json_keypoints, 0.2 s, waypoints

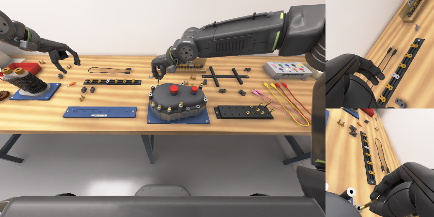R 553 20 1014, 8 8 -99, 58 81 11, 0, tips 12 32 104, 19 45 105, 5 44 105, -8 36 47, -18 35 43. L 543 362 1071, 0 -1 -100, -92 39 0, 46, tips 13 -10 104, 20 -69 105, 5 -68 105, -8 -34 55, -18 -33 50. Base. Head 0 53. Camera 129 1 1349, 60 0 -80, 0 -100 0
{"right": {"points": [543.2, 10.5, 1133.6, 547.4, 11.6, 1013.2, 559.2, 27.9, 1015.5], "thumb": [12.0, 31.6, 104.1], "index": [19.3, 44.9, 105.0], "middle": [5.1, 44.0, 105.0], "ring": [-8.2, 35.6, 47.3], "little": [-18.3, 35.3, 42.8]}, "left": {"points": [543.5, 362.4, 1191.3, 512.9, 374.5, 1071.2, 573.7, 348.8, 1071.3], "thumb": [12.8, -9.8, 104.3], "index": [20.3, -68.6, 105.3], "middle": [5.0, -68.5, 105.1], "ring": [-8.0, -33.5, 55.4], "little": [-17.8, -32.5, 49.7]}, "base": [0.0, 0.0, 0.000], "head": [0.002, 0.921]}

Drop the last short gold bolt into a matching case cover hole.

{"right": {"points": [534.8, 24.5, 1129.1, 546.8, 15.3, 1009.6, 558.3, 31.6, 1011.2], "thumb": [13.2, 41.2, 101.0], "index": [18.4, 40.8, 103.0], "middle": [4.7, 35.9, 100.1], "ring": [-8.3, 35.1, 47.8], "little": [-17.8, 34.5, 43.4]}, "left": {"points": [543.3, 362.8, 1191.0, 512.6, 374.9, 1071.0, 573.7, 349.1, 1071.1], "thumb": [12.4, -9.6, 104.2], "index": [20.3, -68.7, 105.3], "middle": [4.9, -68.9, 105.2], "ring": [-8.1, -33.5, 55.3], "little": [-17.6, -32.5, 49.8]}}
